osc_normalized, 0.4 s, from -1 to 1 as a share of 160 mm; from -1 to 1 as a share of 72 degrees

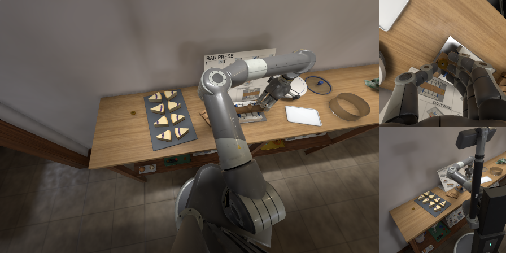R 630 -73 97, 0 0 -100, -83 55 0, 21, tips 0 -23 176, 30 20 178, 0 21 178, -30 20 178. Base. Camera 1 179 756, 44 16 -88, 34 -94 0

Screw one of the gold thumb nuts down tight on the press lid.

[0.004, -0.003, -0.003, -0.003, 0.000, 0.384, 0.84, 0.000, 0.046, -0.016, 0.000, -0.027, -0.005, 0.000, -0.026, -0.009, 0.000, -0.019, -0.008, 0.000, 0.000, 0.000]
